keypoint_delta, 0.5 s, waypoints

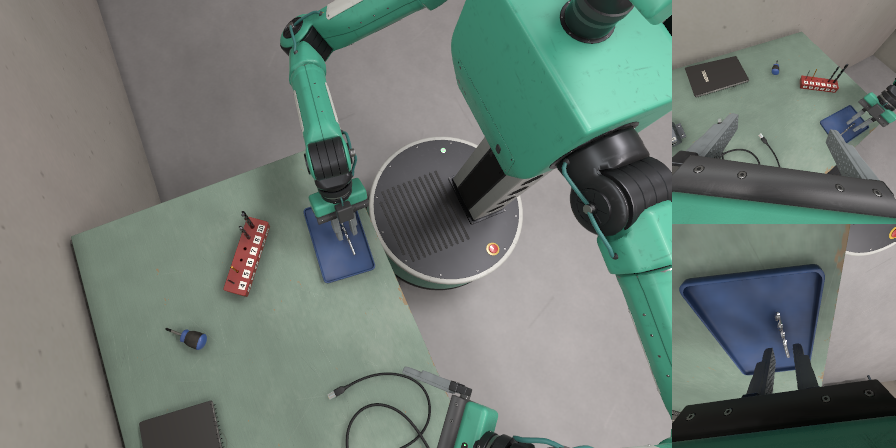R 30 932 229, 18 87 -45, 93 0 37, 23. L 95 657 -105, -72 64 28, 34 -2 94, 110. Camera 1820, 1 97 25, 100 -1 0

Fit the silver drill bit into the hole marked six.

R501506500504500501495501498 L500500501500499499500499499
